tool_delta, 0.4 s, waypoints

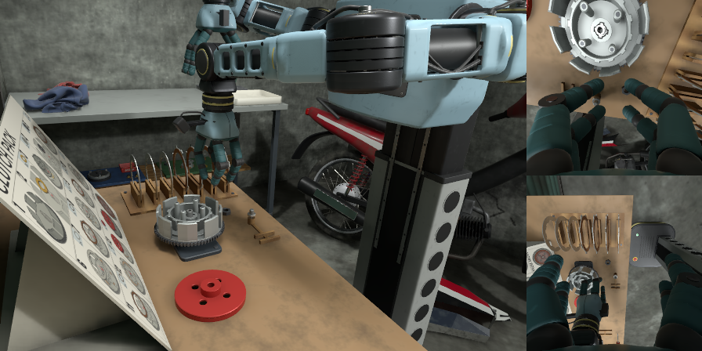R -104 91 876, 0 100 0, 87 0 49, 112, tips 19 -66 131, 19 66 131, -19 66 131, -19 -66 131. L -78 281 699, 0 100 0, -64 0 77, 22, tips 19 19 131, 19 -19 131, -19 -19 131, -19 19 131. Base. Camera 391, 2 37 93, 100 -6 0

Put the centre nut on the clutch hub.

R499500500t500500500i500500500m500500500r500500500 L458510507500500586501t500500500i500499500m500500500r500501500 B500500500
